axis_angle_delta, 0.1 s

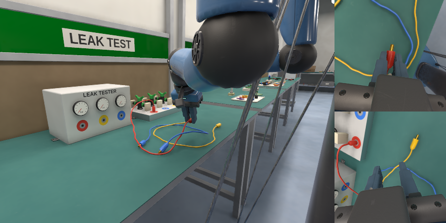R 436 -241 953, 43 -3 -90, -79 -49 -37, 34. L 305 -72 889, 7 -42 -91, -98 -18 1, 15. Base. Camera -31 474 1078, 61 -75 -25, -77 -63 -1

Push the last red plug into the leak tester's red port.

right position: 0.0 0.0 0.0
left position: 2.0 2.3 2.2; rotation: 0.17 0.00 0.99 9.2; gripper: 0.0
base: 0.0 0.0 0.0
